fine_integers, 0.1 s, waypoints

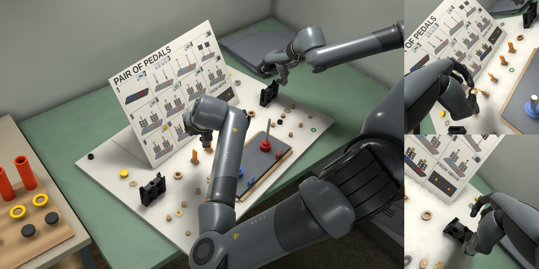R 577 -321 106, 0 0 -100, 100 2 0, 20, tips 18 21 107, 26 72 109, 6 44 75, -13 40 66. L 544 73 149, -3 -2 -100, -88 47 2, 6, tips 17 -29 108, 25 -60 109, 6 -44 66, -13 -42 58. Base. Camera -31 740 1045, 46 -54 -71, -76 -66 0
57705,-32127,10622,-21978,-22426,-82,2010,1753,2102,10736,2623,7154,10852,560,4370,7453,-1311,4013,6583,54397,7271,14860,16016,-26562,41,644,1746,-2898,10760,2511,-5965,10860,560,-4418,6603,-1340,-4155,5844,0,0,0

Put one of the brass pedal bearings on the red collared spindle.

58212,-32779,10482,-22109,-22360,-60,1877,1793,2191,10717,2653,7139,10834,560,4375,7468,-1300,4012,6694,49920,-1449,16335,15627,-26684,-41,0,1829,-3214,10626,2514,-5602,10679,560,-4420,6594,-1327,-4159,5836,2,0,3
